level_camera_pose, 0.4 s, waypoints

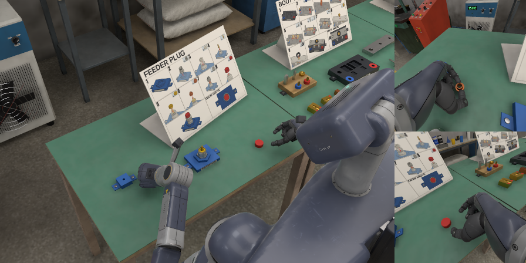R 276 998 965, -69 71 17, 23 0 97, 27, tips 16 18 124, 15 76 125, 6 43 75, -10 40 66, -21 39 59. L -138 1037 829, 12 86 50, 97 0 -23, 8, tips 17 -29 106, 18 -62 108, 6 -43 72, -10 -40 64, -21 -39 58. Base. Camera 1051, 0 71 71, 100 0 0
R569750491431571517523500597027t500500500i500500500m500500500r500500500l500500500 L465759457512586550597500477008t500500500i500500500m500500500r500500500l500500500 B500500500

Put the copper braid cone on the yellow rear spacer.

Rr500500499 L482750463516586549595500469000t500497499i501504498m500500495r500500497l500500496
